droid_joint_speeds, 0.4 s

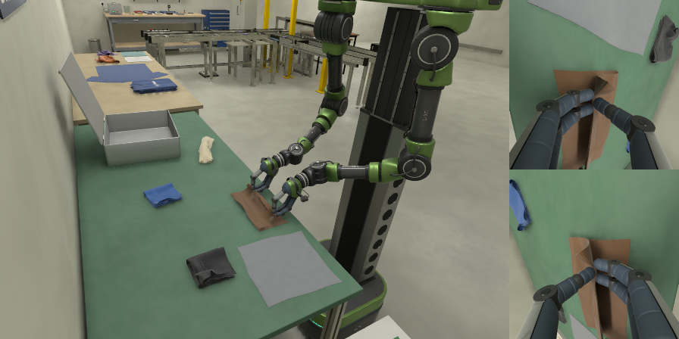R joints -21 -27 97 -107 -24 -67, 432 -167 41, 62 -3 -79, -79 3 -62, 0, tips 0 -7 142, 12 8 145, -12 8 145. L joints -53 -14 88 -88 -52 -78, 433 13 43, 62 0 -78, 78 1 62, 0, tips 0 8 142, 12 -9 145, -12 -7 145. Torso joints 738. Base. Camera 1000 828 817, -42 -75 -51, -88 47 4

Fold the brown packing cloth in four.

[-0.05, -0.01, -0.07, -0.14, -0.10, 0.16, 1.00, 0.000, 0.000, 0.000, 0.000, 0.000, 0.000, 0.000, 0.000, 0.000, -0.05, -0.01, -0.06, -0.07, -0.05, 0.10, 1.00, 0.000, 0.000, 0.000, 0.000, 0.000, 0.000, 0.000, 0.000, 0.000, 0.000, 0.000, 0.000, 0.000]
